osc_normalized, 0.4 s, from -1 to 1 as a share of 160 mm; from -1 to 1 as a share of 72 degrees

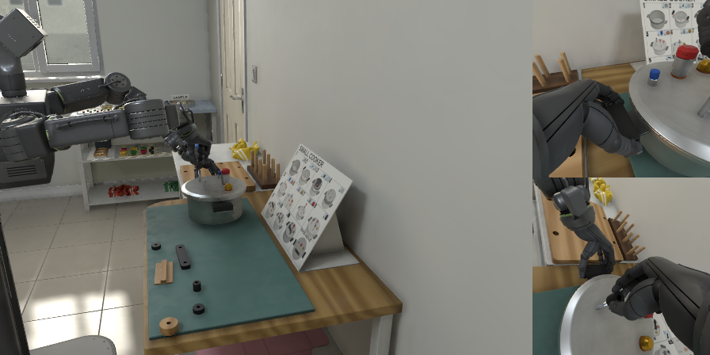R 561 -16 189, 0 0 -100, 86 51 0, 12, tips 12 28 104, 20 51 105, 5 54 105, -9 35 47, -18 35 43. L 614 59 91, -10 -64 -77, -99 16 0, 60, tips 13 -3 105, 18 -76 105, 3 -76 105, -11 -76 102, -23 -77 91. Base. Camera 184 -1386 624, 40 86 -33, 91 -42 0

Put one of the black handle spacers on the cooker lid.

[-0.002, -0.015, -0.018, 0.005, -0.008, 0.000, 1.00, 0.000, 0.000, 0.000, 0.000, 0.000, 0.000, 0.000, 0.000, 0.000, 0.000, 0.000, 0.000, 0.000, 0.000, 0.000, 0.000, 0.000, 0.000, 0.000, 0.000, 0.000, -0.13, 0.000, 0.000, 0.000, 0.000, 0.000, 0.000, 0.000, 0.000, 0.000, 0.000, 0.000, 0.000, 0.000, 0.000, 0.000, 0.000, 0.000, 0.000]
